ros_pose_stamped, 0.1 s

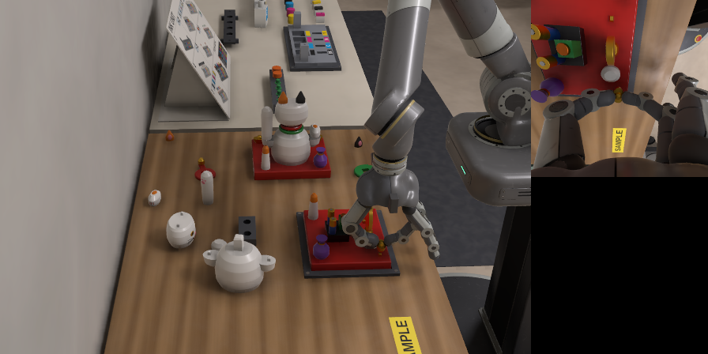R 380 299 53, -2 -2 -100, -100 -1 2, 10, tips 0 -19 158, 30 95 176, 0 14 160, -30 95 176. Base. Camera 647 1365 904, -3 -84 -54, -100 4 0
pose: {position: {x: 0.3796, y: 0.2989, z: 0.0532}, orientation: {x: 0.709, y: -0.705, z: 0.000, w: 0.012}}
gripper: {position: 0.0096}
thumb: {thumb_x: 0.0000, thumb_y: -0.0191, thumb_z: 0.1583}
index: {index_x: 0.0303, index_y: 0.0949, index_z: 0.1763}
middle: {middle_x: 0.0000, middle_y: 0.0137, middle_z: 0.1605}
ring: {ring_x: -0.0303, ring_y: 0.0953, ring_z: 0.1759}
base: {forward: 0.0000, left: 0.0000, turn_left: 0.000}

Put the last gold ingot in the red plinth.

pose: {position: {x: 0.3792, y: 0.2992, z: 0.0475}, orientation: {x: 0.709, y: -0.705, z: 0.002, w: 0.015}}
gripper: {position: 0.0000}
thumb: {thumb_x: 0.0000, thumb_y: -0.0082, thumb_z: 0.1523}
index: {index_x: 0.0303, index_y: 0.0945, index_z: 0.1765}
middle: {middle_x: 0.0000, middle_y: -0.0018, middle_z: 0.1515}
ring: {ring_x: -0.0303, ring_y: 0.0948, ring_z: 0.1759}
